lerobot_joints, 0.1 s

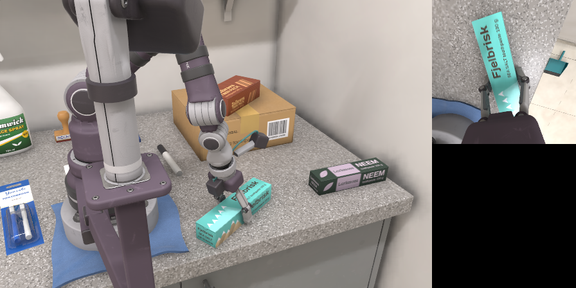R joints 20 43 -23 129 -31 2 -62, 214 -79 21, 27 15 -95, 50 -87 0, 43. Camera -26 -608 471, 32 82 -47, 93 -37 -1
{"j1.pos": 19.9, "j2.pos": 43.0, "j3.pos": -22.6, "j4.pos": 129.2, "j5.pos": -31.4, "j6.pos": 1.6, "j7.pos": -62.5, "grip.pos": 47}

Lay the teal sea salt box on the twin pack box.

{"j1.pos": 19.5, "j2.pos": 40.4, "j3.pos": -23.1, "j4.pos": 129.9, "j5.pos": -31.1, "j6.pos": 3.5, "j7.pos": -62.2, "grip.pos": 33}
